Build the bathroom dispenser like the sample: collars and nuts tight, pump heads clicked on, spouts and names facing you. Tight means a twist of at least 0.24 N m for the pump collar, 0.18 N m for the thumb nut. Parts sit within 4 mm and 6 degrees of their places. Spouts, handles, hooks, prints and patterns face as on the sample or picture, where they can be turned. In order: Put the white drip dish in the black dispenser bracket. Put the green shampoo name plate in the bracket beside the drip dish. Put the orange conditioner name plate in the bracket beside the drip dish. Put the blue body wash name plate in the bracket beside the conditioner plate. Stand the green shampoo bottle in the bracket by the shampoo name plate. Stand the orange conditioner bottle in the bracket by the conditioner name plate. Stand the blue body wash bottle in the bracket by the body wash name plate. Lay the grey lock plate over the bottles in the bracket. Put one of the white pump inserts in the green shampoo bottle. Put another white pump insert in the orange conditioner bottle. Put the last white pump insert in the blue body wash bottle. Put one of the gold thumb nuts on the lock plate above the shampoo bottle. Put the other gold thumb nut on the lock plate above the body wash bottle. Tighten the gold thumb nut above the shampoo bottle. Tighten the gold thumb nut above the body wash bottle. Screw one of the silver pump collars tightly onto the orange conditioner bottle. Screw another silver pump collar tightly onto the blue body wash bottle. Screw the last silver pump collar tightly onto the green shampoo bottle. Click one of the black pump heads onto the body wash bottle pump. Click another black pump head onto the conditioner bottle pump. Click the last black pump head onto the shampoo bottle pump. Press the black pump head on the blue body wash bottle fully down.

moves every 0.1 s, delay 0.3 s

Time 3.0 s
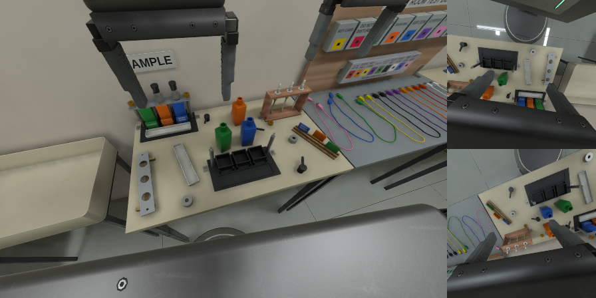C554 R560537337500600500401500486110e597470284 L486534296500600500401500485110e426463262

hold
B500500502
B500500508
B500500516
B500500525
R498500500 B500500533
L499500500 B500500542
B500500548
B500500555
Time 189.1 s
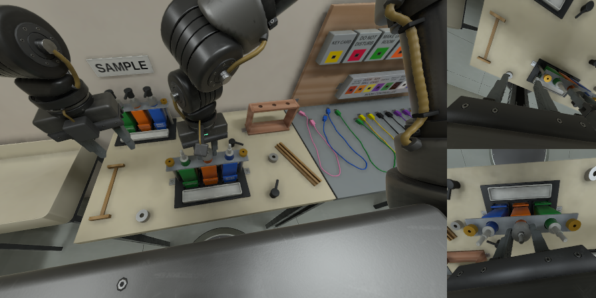C554 R488593310500600499405500468035e542489315 L437573301501600500592499538053e382487273

R500505500
hold
hold
hold
hold
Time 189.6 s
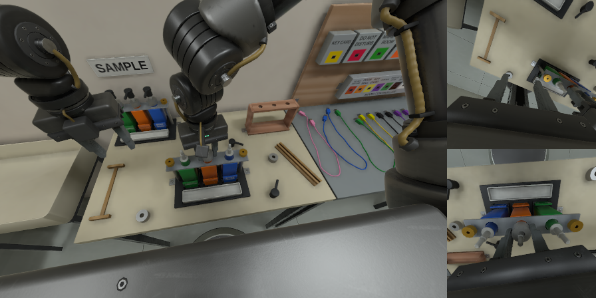C554 R488594310500600499405500468035e541490316 L437573301501600500592499539053e382487273

R500501499500511499507
R499501499500524499500
R499501499500541499500
R500501499500553500500
R500501500500560500500
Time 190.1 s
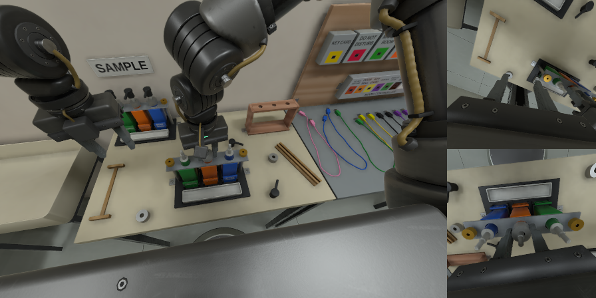C554 R488595310500600500403500476035e542490316 L437573301501600500592499539053e382487273

R500501500500562500500e502506505
R500501500499562500500
R500501499499561500500
R500501499499561500500
R500501500500559500500e500506505
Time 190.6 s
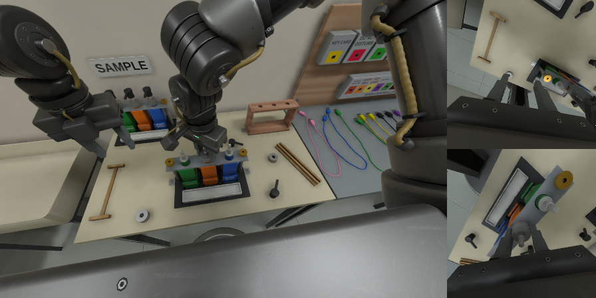C554 R488595310500600500420500560035e542493318 L437573301501600500592499538053e382487273

R500501500500547500500
R500501500499533500500
R500501500499523500500
R500501500499521500500
R500501499499520500500
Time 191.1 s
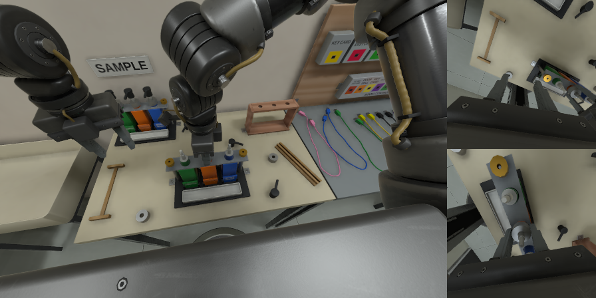C554 R488595310500600501497499600035e542496321 L437573301501600500592499539053e382487273

R500501499499523500500e499501500
R500501499499535500500
R500501499499549500500
R500501500499559500500
R499501500499561500500
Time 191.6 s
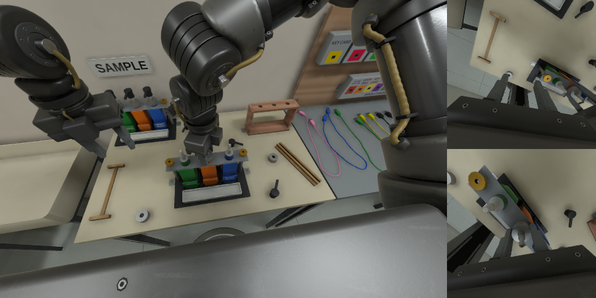C554 R488595310500600500533500594035e543497322 L437573301501600500592499539053e382487273

R499501500499561500500e501506504
R499501499500561500500
R500501499500562500500
R500501499500562500500
R500501500499561500500
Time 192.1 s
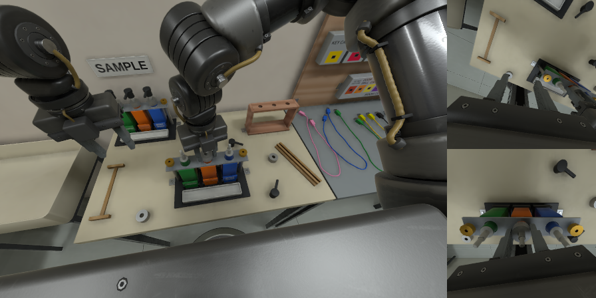C554 R488595310500600500596500528035e543500323 L437573301501600500592499538053e382487273

R500501500499559500500e502506504
R500501500500547500500
R500501500500533500500
R500501500500523500500
R500501500500521500500
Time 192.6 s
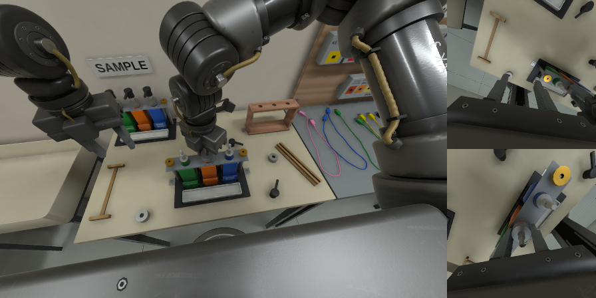C554 R488595310500600500576500435035e543503325 L437573301501600500592499538053e382487273

R500501500500520500500
R500501500500523500500
R500501500500535500500
R500501500500549500500e501504503
R500501500500559500500
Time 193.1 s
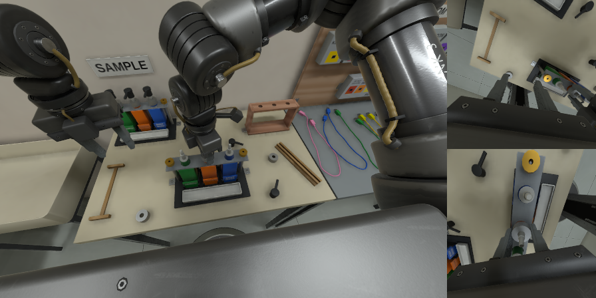C554 R488595310500600500546500411035e543504326 L437573301501600500592499539053e382487273

R500501500500559500500
R500501500500550500500
R500501500500538500500e501503502
R500501500500521500500
R500501500500509500500
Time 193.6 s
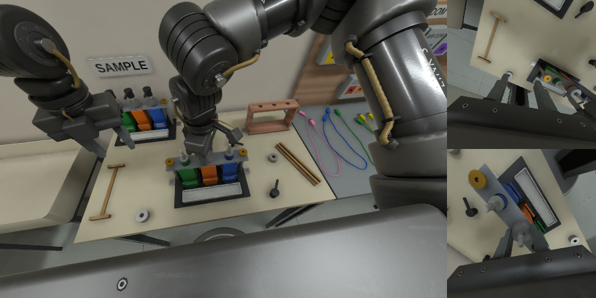C554 R488595310500600500466500406035e543507328 L437573301501600500592499539053e382487273

hold
hold
R500501500500488500510
R500501500500475500506
R500501500500457500500
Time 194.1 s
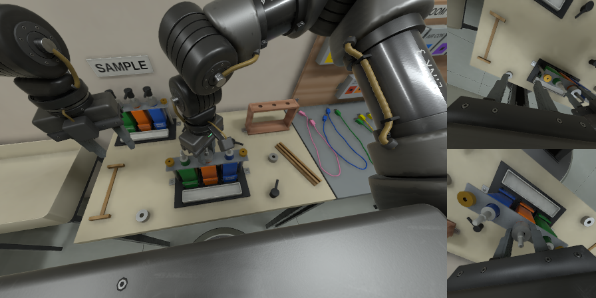C554 R488595310500600500442500418035e543507328 L437573301501600500592499538053e382487273

R500500500500446501500e501493497
R501499499500439501500
R501499499500437500500
R500500500500437500500
R499500500500437500500e499493495
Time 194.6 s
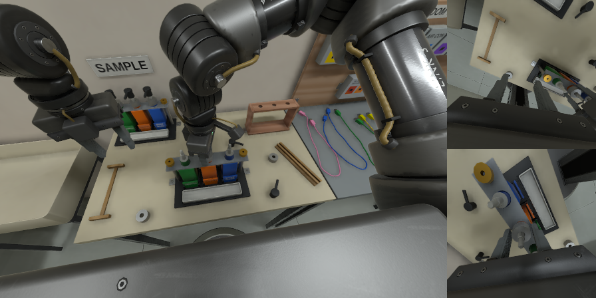C554 R488596310500600500496500400041e543507327 L437573301501600500592499539053e382487273

R500500500500437500500
R501499500500437500500
R500499500500437501500
R500500500500437501500e499492495
R500500500500437500500
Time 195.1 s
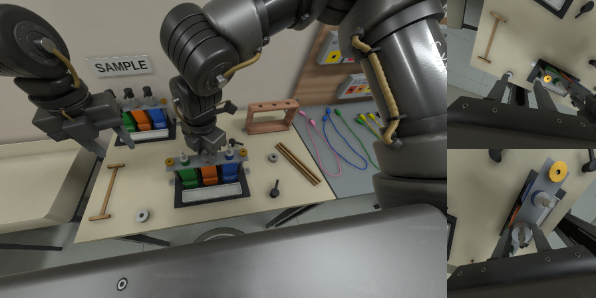C554 R488595310500600500583499445041e543503325 L437573301501600500592499538053e382486273

R500500500501437500500
R500500500500438500500
R501500500500437501500
R500500500500438500500e500493496
R500500500500438501500
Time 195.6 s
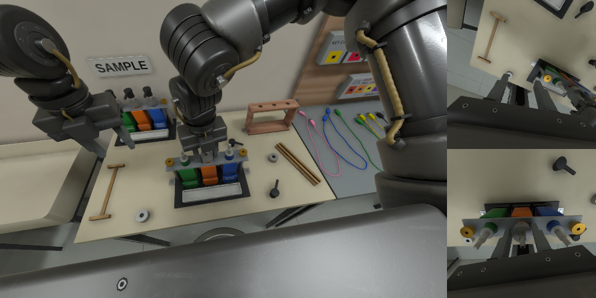C554 R488595310500600500590500544041e543500323 L437573301501600500592499539053e382487273

R500500500500437500500
R500500500500437500500e499492494
R500499500500437500500
R500499500500437500500
R500500499500437500500
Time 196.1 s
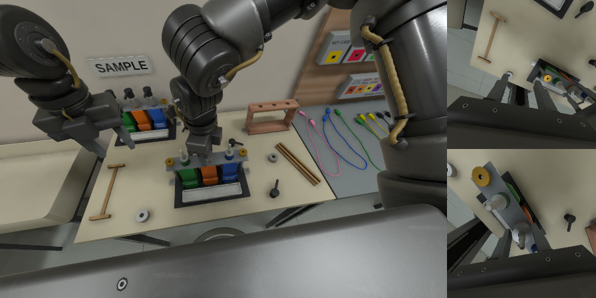C554 R488595310500600500510500600041e543498322 L437573301501600500592499538053e382487273

R500500500500437501500e498493494
R500500500500437500500
R500500500500438500500
R500500499500437500500
R500500500500439501500
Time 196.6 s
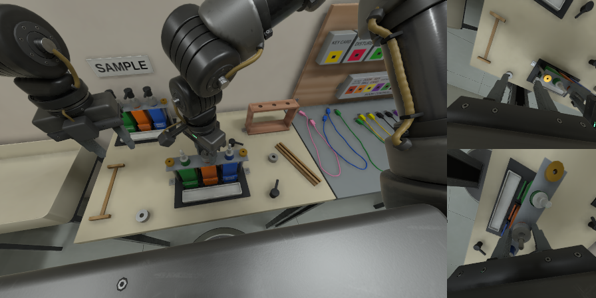C554 R488595310500600500419500559041e542494319 L437573301501600500592499539053e382487273

R501500500500448500500e499494495
R500500500500463500492
R500500500500489500500
R500500500500515500500
R500500500500540500500
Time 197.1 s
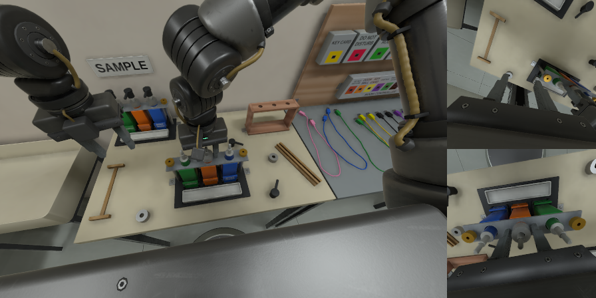C554 R488595310500600500405500470041e541492317 L437573301501600500592499538053e382487273

R500500500500555500500e501504504
R500500500500562500497
R501500500500563500500
R501500500500563500500
R501500500499563500500e502506505
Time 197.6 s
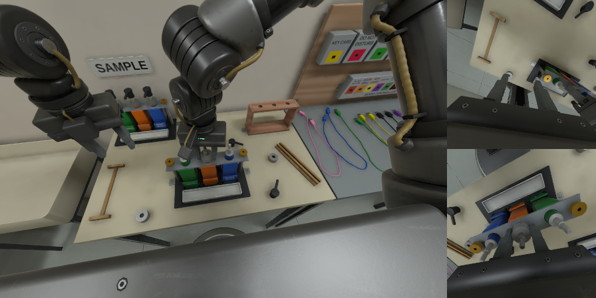C554 R488596310500600500401500514035e541493317 L437573301501600500592499539053e382487273

R500500499499563500500
R500500499499563500500
R500500499500564499500
R500500499499564499500e501506504
R500500499499563500500
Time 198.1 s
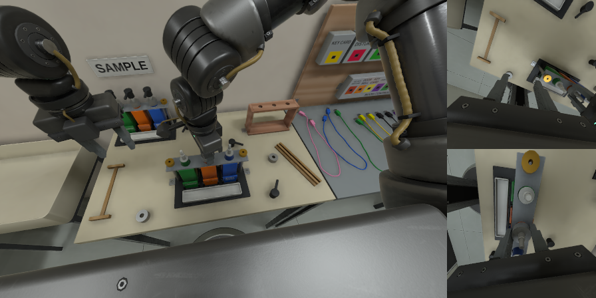C554 R488596310500600500461500592035e542495320 L437573301501600500592499539053e382487273

R500500499500564500500
R501500499500563500500
R500500500499564500500e501506504
R500500500499563500500
R500500500499564500500
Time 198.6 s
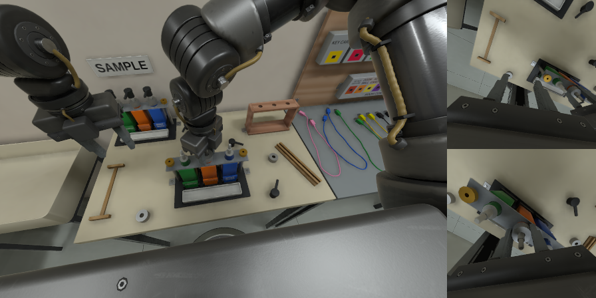C554 R488596310500600500560500580035e543499322 L437573301501600500592499538053e382487273

R500500499500564500500
R500500500500564500500e501506504
R499500500500564500500
R499500500500564500500
R499500499500563500500
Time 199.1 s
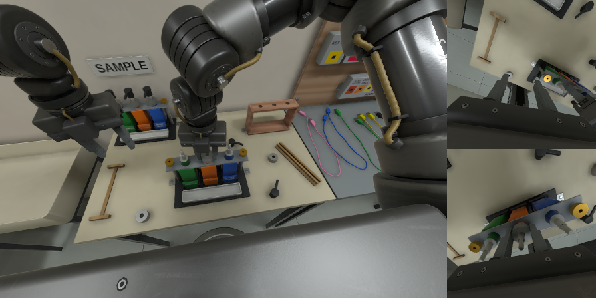C554 R488596310500600500599500489035e543502325 L437573301501600500592499538053e382487273

R500500500500564500500e502506504
R500500500500563501500
R500500500500563501500
R500500500500564500500e501505503
R500500500500562500500
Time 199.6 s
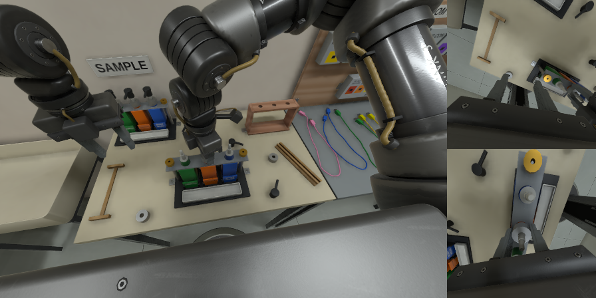C554 R488596310501600500541500409035e543505326 L437573301501600500592499538053e382487273

R500500500500553500500
R500500500500539500500
R500500500500522500500
R500500500500509500500
hold
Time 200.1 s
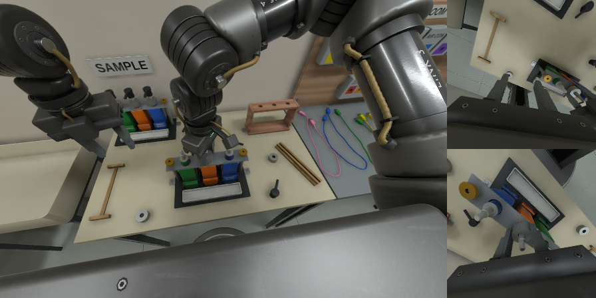C554 R488596310500600500449500414035e544508328 L437573301501600500592499539053e382487273

hold
R500500500500488500506
R500500500500475500500
R500500500500458500500e500493497
R500500499500446500500
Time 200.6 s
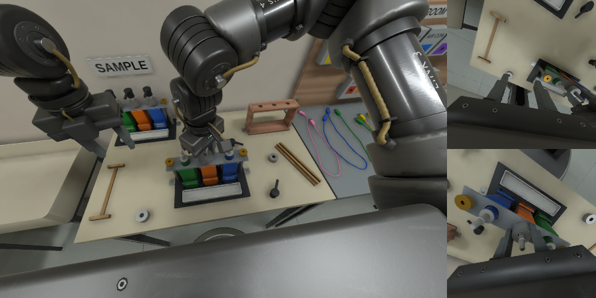C554 R488596310500600500439500421035e543509328 L437573301501600500592499539053e382487273

R500499499500439500500
R500500499500437500500
R501500501500436501500e501493496
R501500500500436501500
R500499500500437501500
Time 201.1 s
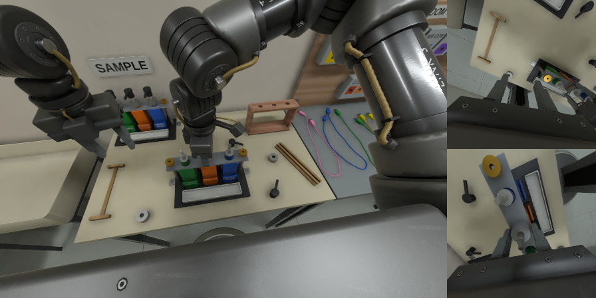C554 R488596310500600500512500401041e543507327 L437573301501600500592499539053e382487273

R500500499500437500500
R500500500500436500500e498492495
R500500500500437500500
R500499500500437501500
R500500500500437501500
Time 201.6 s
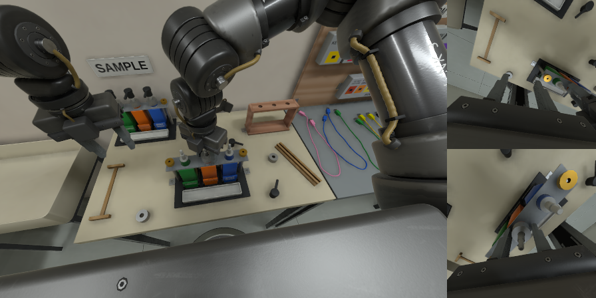C554 R488596310500600500592500460041e543504326 L437573301501600500592499538053e382487273

R500500500501437501500e499493495
R500500500501437500500
R500499500500437500500
R500499500500437500500
R501500501500437500500e499492494
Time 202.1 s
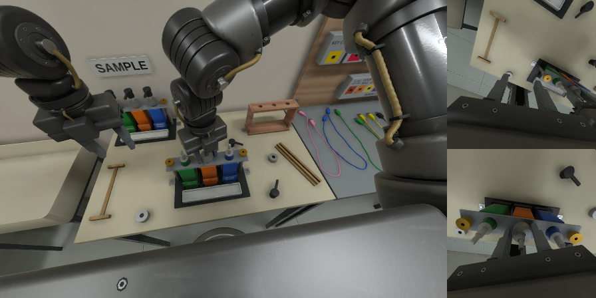C554 R488596310500600500581500559041e543501324 L437573301501600500592499538053e382487273

R501500500500436500500
R500500500500437500500
R499500499500436501500
R500500500500437500500e499493495
R500500500500436500500
